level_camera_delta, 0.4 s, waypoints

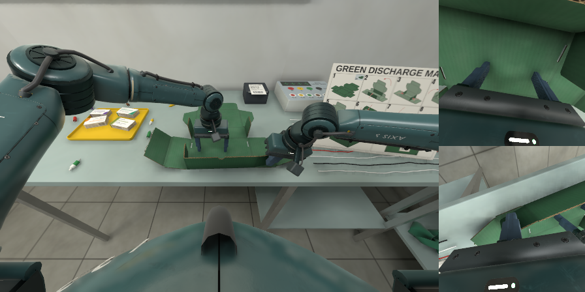R 167 391 311, -20 95 23, -98 -21 2, 0. L -26 424 404, 0 100 1, -100 0 3, 90. Base. Head 0 46. Camera 439, 0 71 70, 100 0 0

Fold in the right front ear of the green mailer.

R460509548493499519501 L500511500499501499501 B500500500
